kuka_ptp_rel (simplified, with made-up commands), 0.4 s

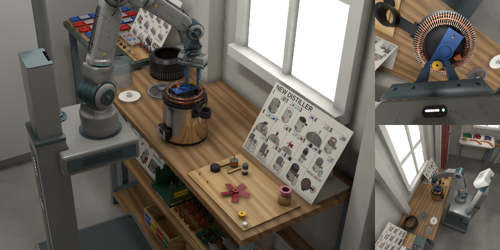R joints -22 11 -24 119 6 51 136, 460 4 248, 1 0 -100, -63 78 0, 38. Torso joints 526. Base. Camera -460 -1819 1363, 37 75 -55, 90 -44 0

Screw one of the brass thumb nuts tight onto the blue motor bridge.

PTP_REL {A1 5.86, A2 -0.63, A3 6.46, A4 -0.27, A5 -1.47, A6 0.51, A7 -47.78}
